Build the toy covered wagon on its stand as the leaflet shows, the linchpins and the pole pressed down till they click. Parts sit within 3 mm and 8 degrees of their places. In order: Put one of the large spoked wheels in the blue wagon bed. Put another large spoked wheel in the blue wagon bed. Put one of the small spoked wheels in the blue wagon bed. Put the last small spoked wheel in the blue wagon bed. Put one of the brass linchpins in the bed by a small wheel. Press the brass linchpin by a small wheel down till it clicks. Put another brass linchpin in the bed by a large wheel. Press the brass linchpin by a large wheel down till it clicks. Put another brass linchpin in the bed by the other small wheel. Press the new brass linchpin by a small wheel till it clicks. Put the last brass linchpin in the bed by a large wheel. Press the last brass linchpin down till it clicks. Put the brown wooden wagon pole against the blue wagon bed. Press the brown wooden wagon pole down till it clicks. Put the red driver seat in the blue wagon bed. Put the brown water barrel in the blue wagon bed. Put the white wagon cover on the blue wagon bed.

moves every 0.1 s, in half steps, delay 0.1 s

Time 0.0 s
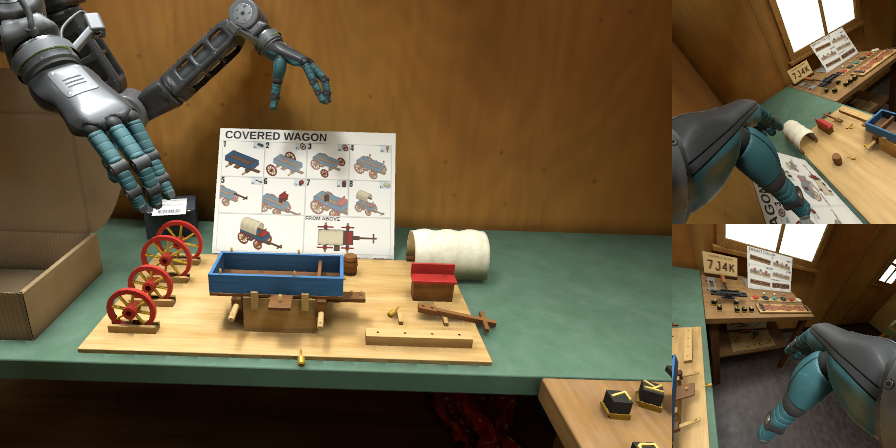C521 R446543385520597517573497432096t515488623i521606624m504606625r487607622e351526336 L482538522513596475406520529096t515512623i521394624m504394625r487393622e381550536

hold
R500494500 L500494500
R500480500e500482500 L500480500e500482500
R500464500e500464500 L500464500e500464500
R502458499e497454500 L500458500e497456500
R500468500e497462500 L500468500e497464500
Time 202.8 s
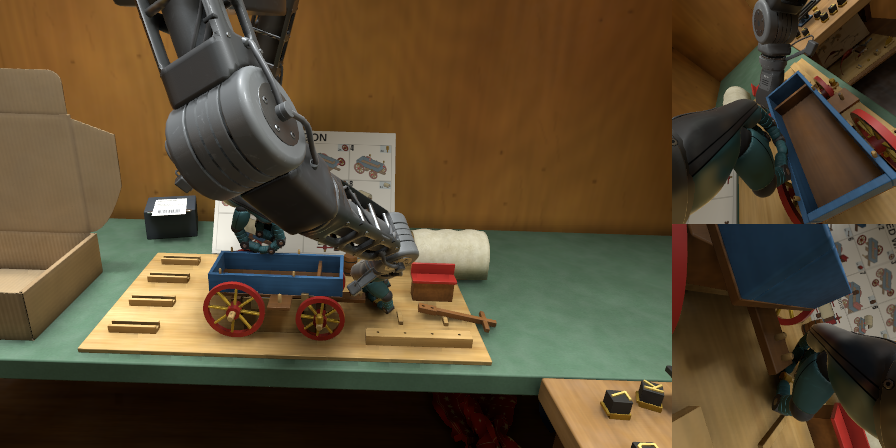C521 R527621451535592521451499587002t517534607i518560608m507543574r490540566e480526363 L471597448500600508400500502000t515460606i520450607m506455562r490457555e456535535

R502502499t500499499i500499499 Lt502499499m500501504
Rt501502498i501498498m500500498r500500498 Lt502498499i500501500m500500504r500501503
Rt501505497i501496497m500500497r500500497 Lt502495497i501504498m500500502r500500501
Ri501495498m500500497 Lt502492496i501506497m500500499r500499499
Ri500496499m500500497r500500497 Lm500500497r500499498
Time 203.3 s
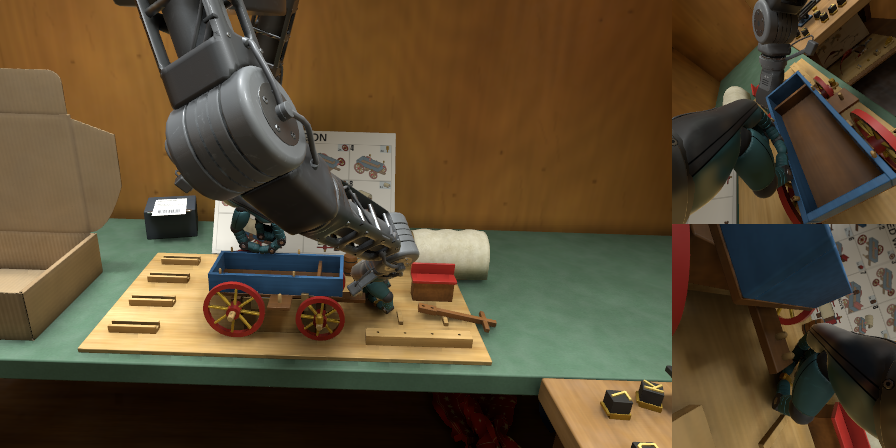C521 R527621451535592520451499587001t518535605i519558607m507543572r490540564e480526363 L471597449500600508400500502000t516460605i520450606m506456567r490459560e456535535

Rt500501500i500498500m500500497r500500497 Lr500499497
Rm500500497 Lt502492497i501507497m500499498
Ri501497499m500500497r500500497 Lt502493497i501505497m500499498r500499498
Rt500503499m500500497 Lt501498500i500501500m500499498r500499498
R503494500t500504498i501496498m500500497r500501497 Lt501499500i499500500m500500501r500500501
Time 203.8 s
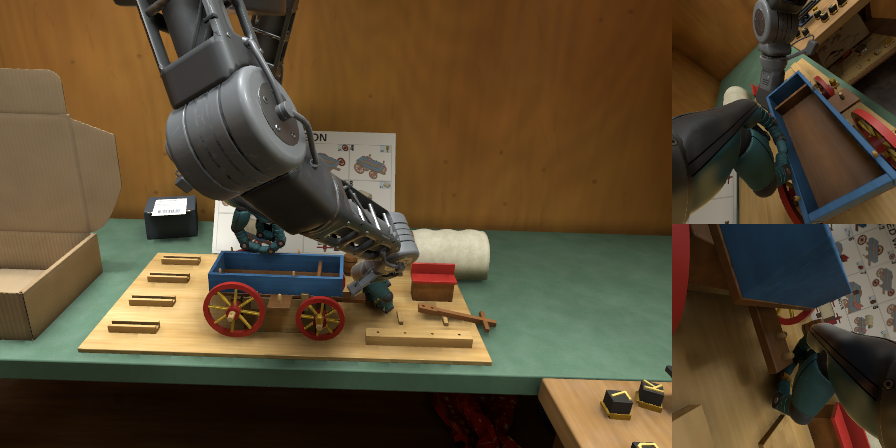C521 R527621451535592521451499587001t518534606i519557607m507543568r490540560e480526363 L471597449500600508400500502000t516460605i520450607m507455563r490457556e456535535

R510476499t500505498i501495498m500500497 Lm500501503r500501503
R511452498498506504500t500502499i500497499m500501498r500501498 Lt501499499m500501504r500502504
R500430494496516511500t500501500i500498499r500501499e508470458
R482418492495524518500m500501500r500501500 Lt501498499m500500502r500501502
R474412488494528521500m500500501 Lt502495497i501504498r500500501
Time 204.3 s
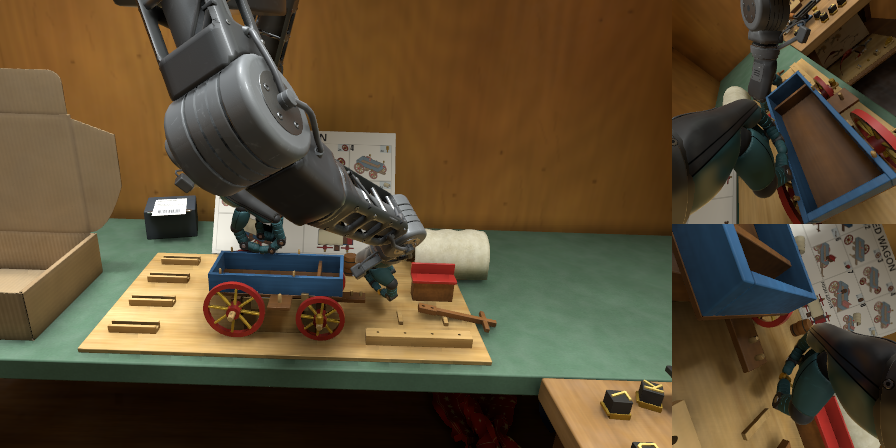C521 R527610449531594516458498591001t518534606i519557608m507544564r490542557e482520355 L471597448500600508400500502000t516461605i520450606m507456567r490459559e456535535

R471412488494532521500t500503499i501497498 Lt502492496i501506497m500500499r500499499
R471418485493532522500t500504498i501496498m499500500 Lm500500497r500499498
R470430484494532524500m500501499r500501499 Lr500499497
R471440485497532524500t500505498i500495497m500501498 Lt502493497i498505498m500500497
R470452484498532525500t500505498i500494497 Lt502494498i498503499m500499498r500499498
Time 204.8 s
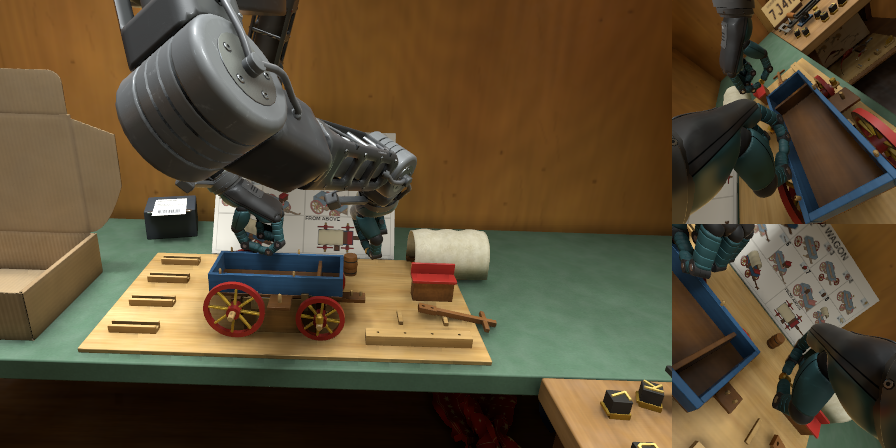C521 R519590445515599504484498599001t518535606i519557608m506545564r490543557e475515345 L471597449500600508400500502000t516459605i523451606m507456565r490458558e456535535

R471462483500532524500t500504498i501495497r500500499 Lt501499500i497499501m500499498r500499498
R470472484500530524500t500503499 Lt501500500m500500501r500500501
R470480484501530523500t500501500i501498499 Lm500501503r500501502
R470486484503530524500m500499501r500500501 Lm500501504r500502503
R471492483504530523500m500499502r500499502 Lr500501503
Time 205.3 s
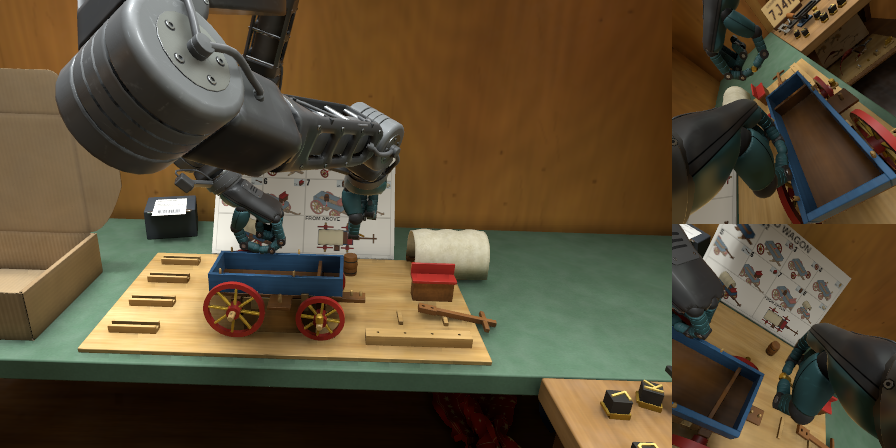C521 R510581440494600503512498599002t518534606i519557608m507545563r490543556e467512340 L471597448500600508400500502000t516461606i520450607m507456565r490457558e456535535

R471498483504530523500t500503499i500496498 Lm500500502
R470500481504532523500 Li501500500
R470500481507532523500
R467502481508530522500
R467502478508530522500 Lt501496498i500502499m500500501
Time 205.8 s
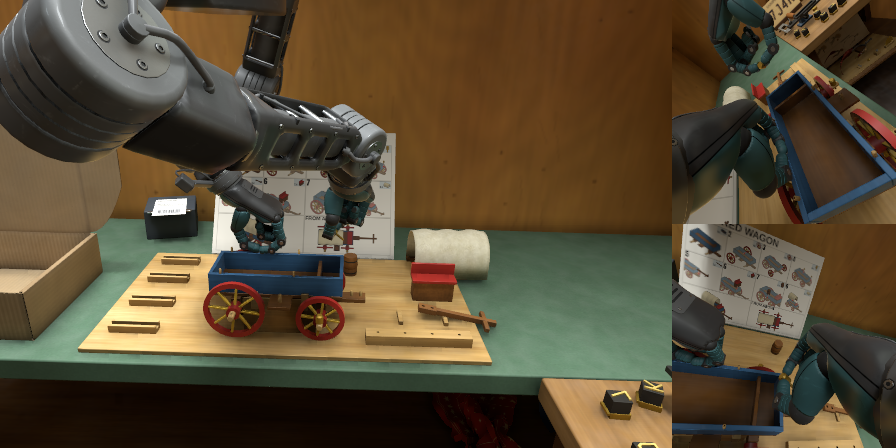C521 R502581436475596512540499592001t518534606i518557608m507544565r490542558e458508335 L471597449500600508400500502000t516461606i521450606m507456567r490458560e456535535

R467502478510530520500 Lt502493497i501505498m500500499r500500499
R467502478510530520500 Lt502492496i500506497m500500497r500500498
R467502478512530519500 Lt502493497r500499497
R466502479514532519500 Li498505498m500500497
R466502479516532518500 Lm500499498r500499498
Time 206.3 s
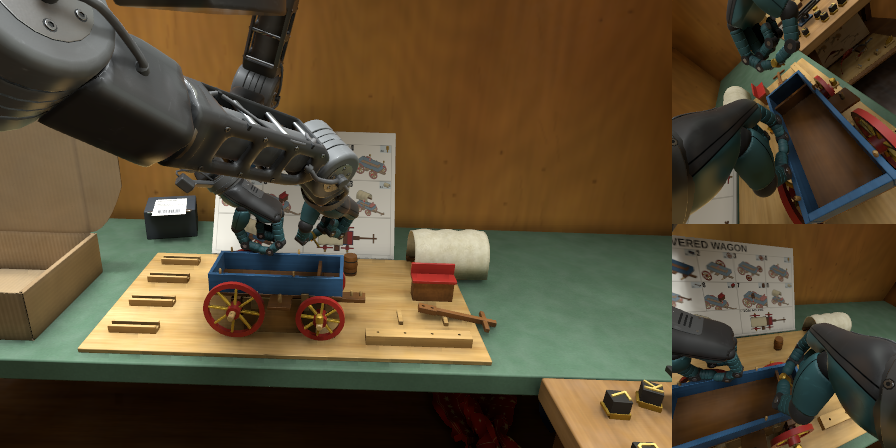C521 R493581431464589529563501577001t518534606i518557608m507544565r490542558e448501330 L471597449500600508400500502000t516459605i522450606m507456565r490458558e456535535

R466502479516530518500 Lt503493497i500506497m500499498
R466502479515530517500
R464504481516530515500 Lt503494497i501505497m500500499r500499499
R463506479519530515500 Lt502499500i500501500m500500499r500499498
R466508479518530514500 Lm500500501r500501501
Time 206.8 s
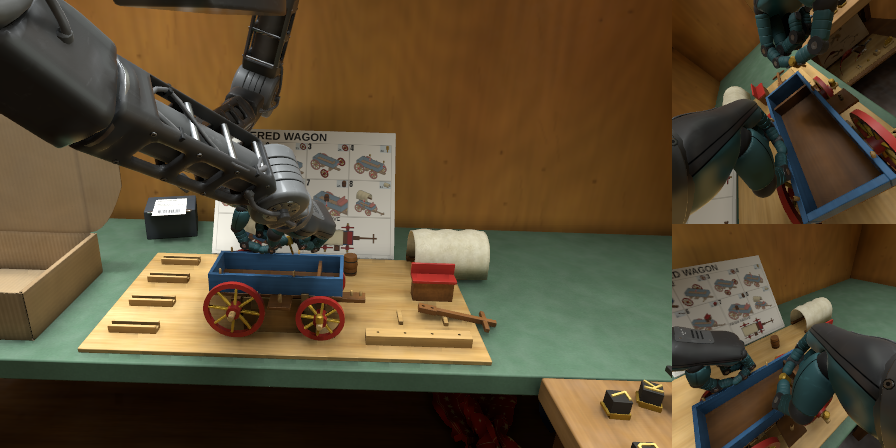C521 R484581426462577551582502557001t518534606i518557608m507544565r490542558e441493326 L471597448500600508400500502000t515459605i519450607m507455563r490457556e456535535

R467512481515530514500e449488505 Lt502499500i501500500m500501503r500502503
R467512484516528512500 Lt502499499m500501504r500502504
R467514484516526510500 Lm500501504r500501503
R468516485516526510500 Lt501498499i500501500
R466520485518526508500 Lt501494497i500504498
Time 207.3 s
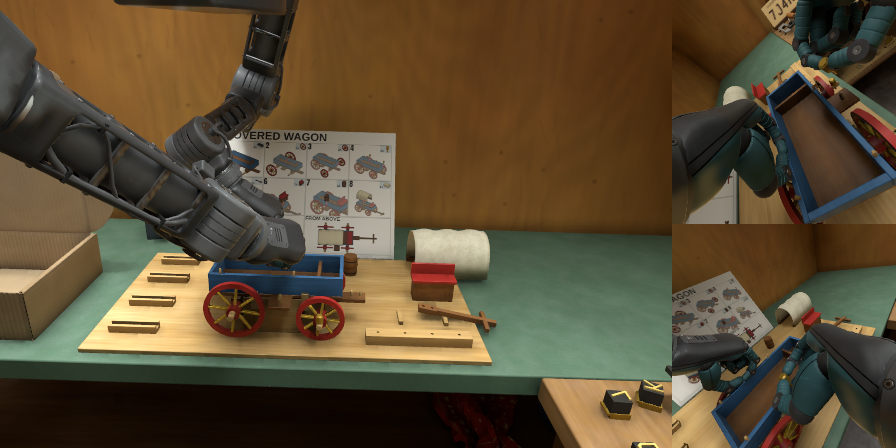C521 R477583422470564571593504535001t518534606i518557608m507544565r490542558e424492330 L471597449500600508400500502000t517461605i520450606m507456567r490459559e456535535

R464526483521528508500 Lt502492496i501506497m500499498r500499499
R461530483521532508500e408520565 Lm500500497r500499498
R461532483521532506500e407524579 Lt502493497m500500497r500499497
R460536485521530506500m500500501r500500501e418526585 Lt502493497i497504499m500499498
R465542491518528505500e436532585 Lm500499498r500499498
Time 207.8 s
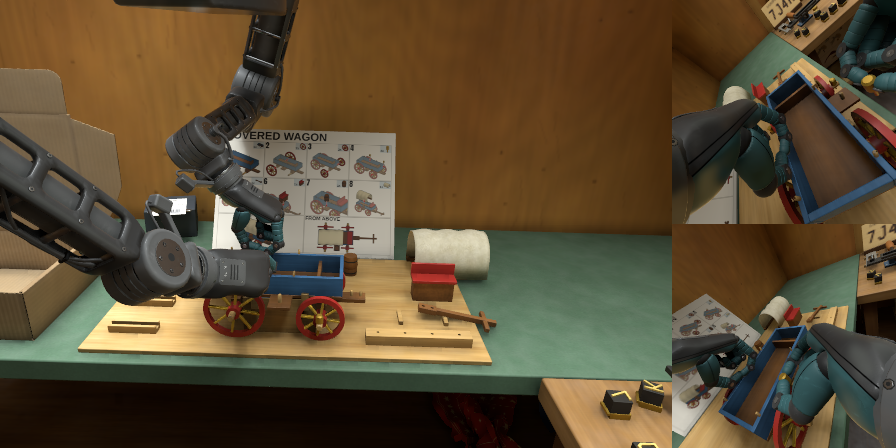C521 R468590417488548587599506510001t518534606i518557608m507544565r490542558e402497347 L471597449500600508400500502000t517459605i523451606m507456564r490457557e456535535

R474544501515522505500e457536578 Lt501498499i497500500m500499497r500499498
R486544515e479538564 Lt502499500i499500500m499500500r500499500
R498532515e494530542 Lt502499500m500501503r500501502
R502516509500500500500e499514520 Lm500501504r500502503
R501504502e500504503 Lt501499499m500501504r500502503
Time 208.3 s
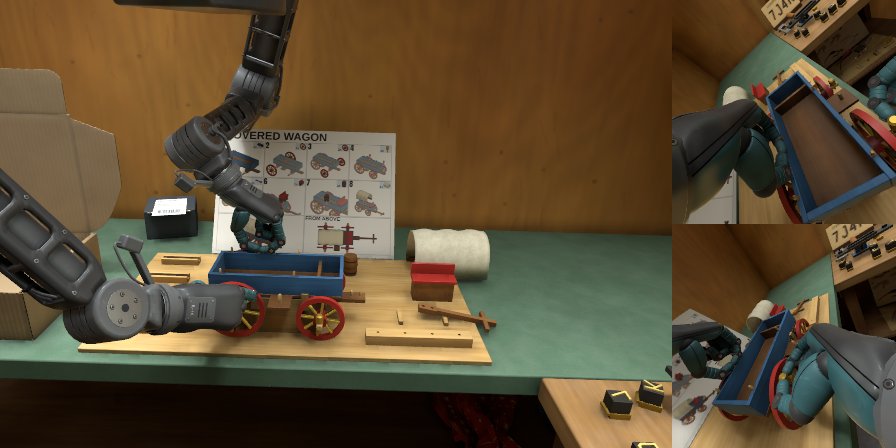C521 R464599418498540592600508498001t518534606i518557608m507544566r490542559e396505361 L471597448500600508400500502000t516460606i520450607m506456564r490457557e456535535

Lr500501502
Li501500500m500500502r500500502
R502500499t500505499i501494497r500500499
R503504497503500497500t500506498i501493496m500500499
R505506496505500496500m500501498r500501498
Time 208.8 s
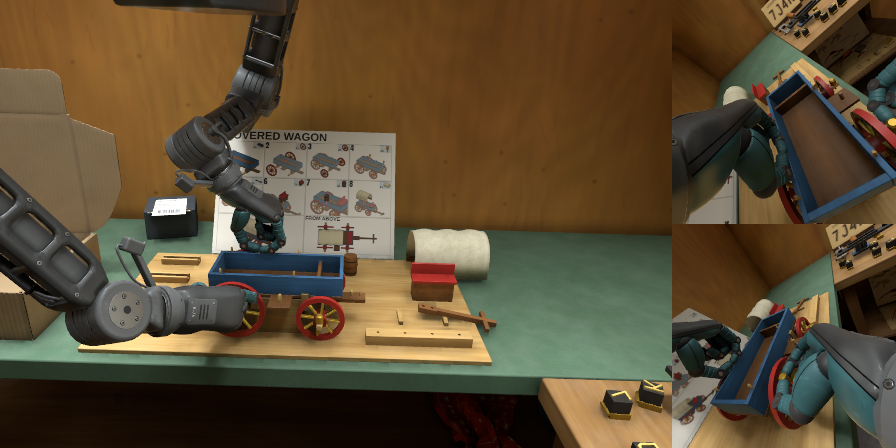C521 R464600418498540592600508498001t518534606i518557608m507544566r490542558e397505361 L471597449500600508400500502000t516461605i521450606m506456568r490458560e456535535

R503506497505500496500r500501498
R502504496505500496500m500501498
R503504495505500496500
R505506496505500496500
R505506496505500496500
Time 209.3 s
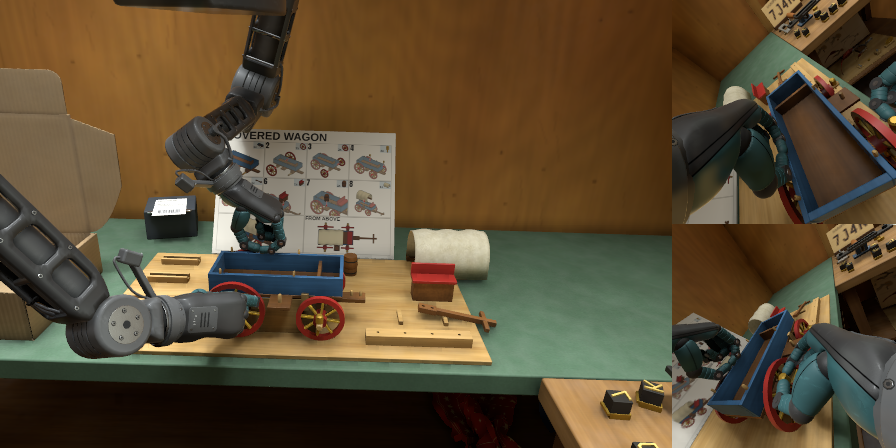C521 R465601417500536593600504498001t518535606i518557608m507545563r490543556e398508363 L471597449500600508400500502000t516461605i521450606m506456568r490458560e456535535

R503504497505500496500e502512514
hold
hold
hold
Lt501499500
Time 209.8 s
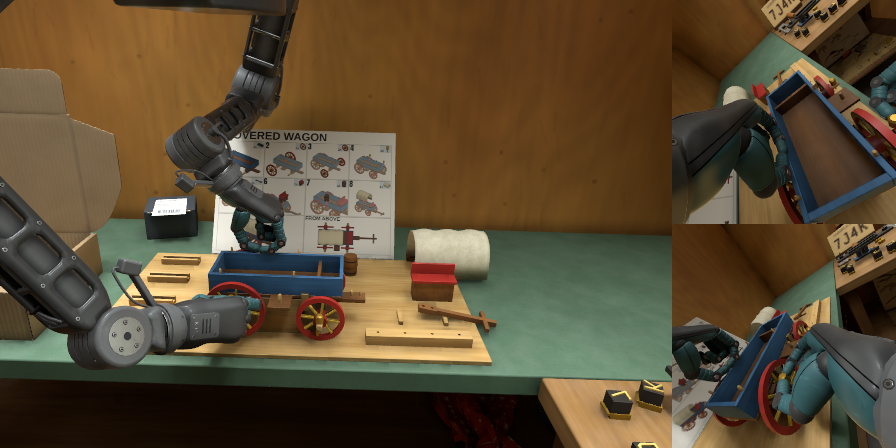C521 R466601417501534594600502498001t518535606i518557608m507545563r490543556e398510365 L471597449500600508400500502000t516461605i521450606m506456568r490458560e456535535

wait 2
R500502500 Lt502496498i500502499
R500502500502500499500 Lt502493497i500505498m500500499r500500499
Lt502492496i500506497m500500497r500499497
hold
Lt502493497m500500497
R498502501502500499500 Li501506497m500499498r500499498
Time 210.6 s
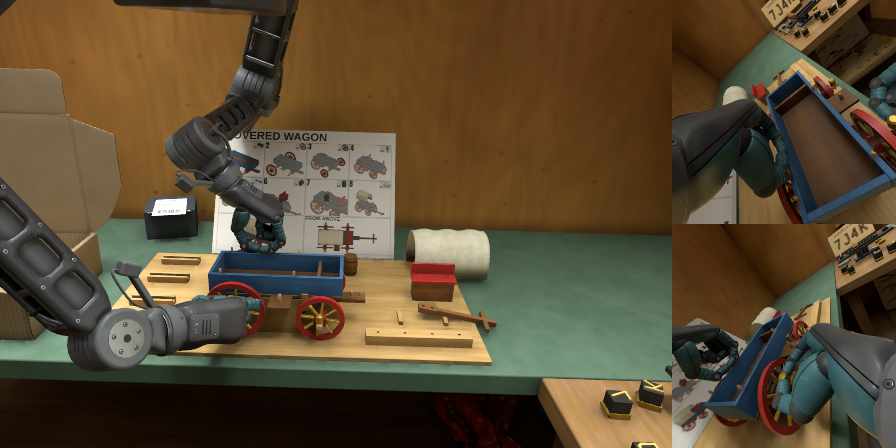C521 R466601417501533594600501498001t518535606i518557608m507545563r490543556e399510365 L471597448500600508400500502000t516460605i520450606m506456565r490457557e456535535

R498504501 Lt502492497i501507497m500499498
R500506500
R500506500 Lt502495498i500504498m500499498r500500499
R500506500 Lt501499500i499500500m500500499
R500508500 Lm500501502r500501501
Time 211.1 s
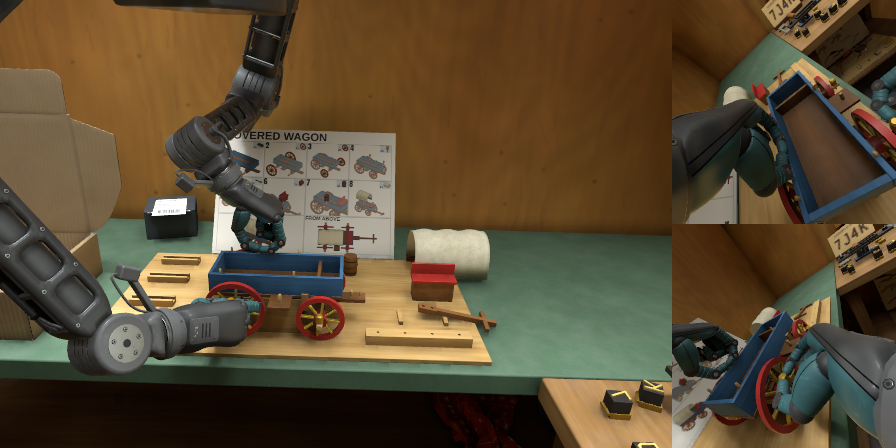C521 R466603417501533595600500498001t518535606i518557608m507545563r490543556e399512366 L471597449500600508400500502000t516460606i520450607m506455562r490457555e456535535

R500512500 Lt501499499m500501504r500501503
Ri502492495 Lt501499499m500501504r500501504
R498498501t500508497i502491495 L500500500t502496498i501503499m500500503r500501503
Rt500506498i502493496r500500499 Lt502493496i501506497m500500501r500500501
Ri501493496 Lt502492496m500499498r500500498
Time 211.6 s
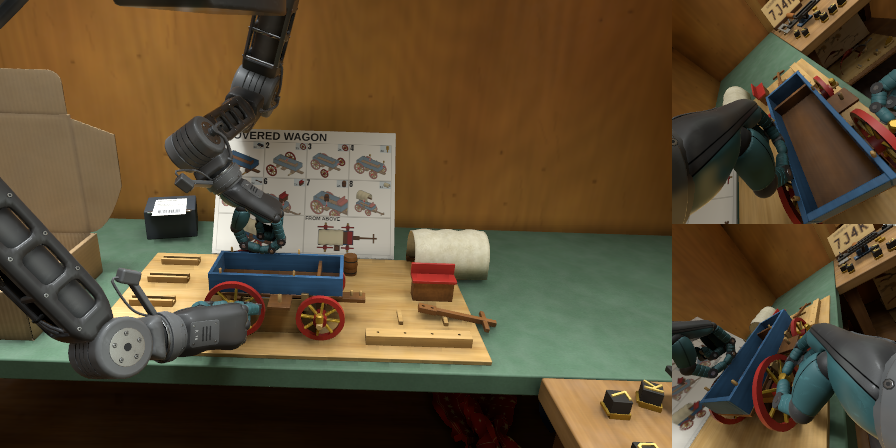C521 R466603417501533594600500498001t518535606i519557608m507545563r490543556e399512366 L471597448500600508400500502000t517460606i520450607m506456567r490458559e456535535

hold
Lm500500497r500499497
Lt502492497i500506497m500500498
Rt500504499i501494497
Rt500501500i500498499 Lt501497499i500502499m500499498r500499498
